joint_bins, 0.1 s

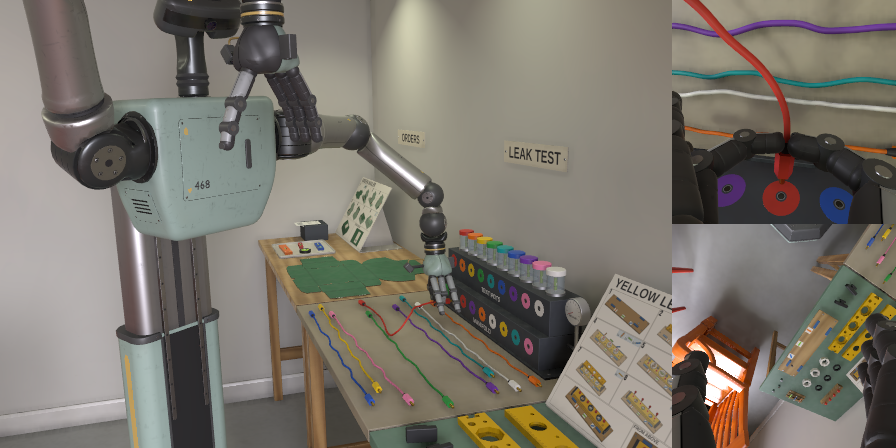R joints 160 21 -131 100 -77 60 62, 457 -164 585, 0 0 -100, 0 100 0, 126, tips 0 -75 145, 23 74 147, 0 74 147, -23 74 147. L joints 88 109 -128 88 -45 7 33, 204 672 50, 11 -6 -99, -79 60 -13, 1, tips 0 12 127, 23 -87 141, 0 -7 129, -23 -87 141. Torso joints 842. Base. Camera 1112 -753 628, -66 73 -20, 75 66 -4

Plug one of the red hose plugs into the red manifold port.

128 128 128 128 128 128 128 255 128 128 128 128 128 128 128 128 128 128 128 128 128 128 127 128 129 128 128 0 128 128 128 128 128 128 128 128 128 128 128 128 128 128 128 128
